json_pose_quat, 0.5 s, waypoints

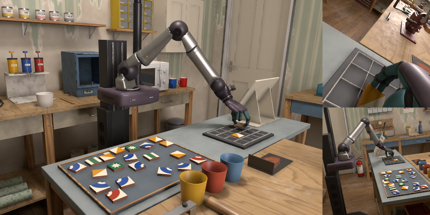R 577 348 908, 11 13 -99, 99 -3 10, 43, tips 15 18 124, 24 75 125, 7 75 125, -10 42 56, -22 42 51. Base. Camera 1239 -850 1311, -71 66 -24, 68 73 3
{"arm": {"position": [0.577, 0.348, 0.908], "rotation": [0.010, -0.711, -0.698, -0.085], "gripper": 0.043, "thumb": [0.015, 0.018, 0.124], "index": [0.024, 0.075, 0.125], "middle": [0.007, 0.075, 0.125], "ring": [-0.010, 0.042, 0.056], "little": [-0.022, 0.042, 0.051]}, "base": [0.000, 0.000, 0.000]}

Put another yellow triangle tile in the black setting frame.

{"arm": {"position": [0.577, 0.347, 0.900], "rotation": [0.003, -0.707, -0.701, -0.092], "gripper": 0.028, "thumb": [0.016, 0.029, 0.122], "index": [0.023, 0.069, 0.124], "middle": [0.006, 0.069, 0.124], "little": [-0.021, 0.042, 0.051]}}
